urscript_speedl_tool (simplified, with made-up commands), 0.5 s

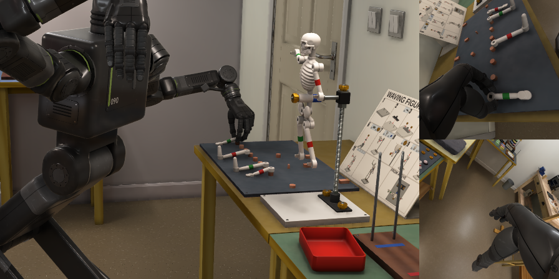R -125 188 1208, 0 100 0, 9 0 -100, 96, tips 15 -12 123, 21 106 124, 4 106 125, -13 107 122, -28 104 102. L 115 590 2307, 0 100 0, -56 0 83, 16, tips 15 -29 124, 24 -58 126, 6 -61 125, -10 -40 66, -22 -39 60. Base. Camera 617, 1 25 97, 100 -3 0

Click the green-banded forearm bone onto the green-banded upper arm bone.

right: speedl(in_tool([0.000, 0.000, 0.000, 0.00, 0.00, 0.00]), a=5)
right: rq_move(0)
right: set_thumb([0.000, 0.000, 0.000])
right: set_index([0.000, 0.000, 0.000])
right: set_middle([0.000, 0.000, 0.000])
right: set_ring([0.000, 0.000, 0.000])
right: set_little([0.000, 0.000, 0.000])
left: speedl(in_tool([0.000, 0.000, 0.000, 0.00, 0.00, 0.00]), a=5)
left: rq_move(254)
left: set_thumb([0.002, -0.014, -0.004])
left: set_index([-0.002, 0.009, -0.001])
left: set_middle([0.000, 0.009, -0.002])
left: set_ring([0.000, 0.000, -0.011])
left: set_little([0.003, 0.000, -0.008])
set_base([0.000, 0.000, 0.000])
